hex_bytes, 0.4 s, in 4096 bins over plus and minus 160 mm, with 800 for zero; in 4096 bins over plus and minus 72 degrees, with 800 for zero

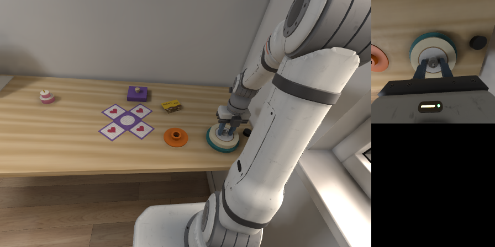R 239 531 499, 0 100 0, 99 0 11, 35. Camera 579, 10 71 70, 99 -14 0

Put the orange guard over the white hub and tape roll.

8126C55FD801807801AF4
